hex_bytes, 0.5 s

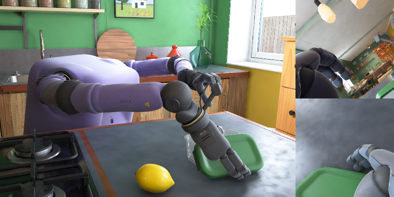R 203 277 634, 57 53 63, 27 60 -75, 83, tips 17 -22 98, 26 103 100, 7 103 100. L 202 189 855, 27 59 -76, -22 81 54, 44, tips 17 -10 106, 26 -70 107, 7 -70 107. Camera 329, 0 23 97, 100 0 0

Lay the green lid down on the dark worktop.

7E08287F37DD7F47E20878008B884B80078882D8007A982180080080080080080078E800800800800800800800800800
